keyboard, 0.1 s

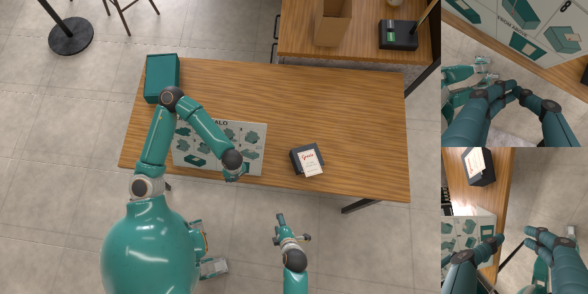R 126 1181 102, -9 83 55, 11 56 -82, 32, tips 0 -25 146, 12 24 146, -12 24 147. L -40 1183 289, 1 100 0, 95 -1 32, 0, tips 0 4 145, 12 -4 146, -12 -4 146. Base. Camera 1364, -8 94 33, 100 8 0

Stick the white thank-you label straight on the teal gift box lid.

B 25 -10 1.0
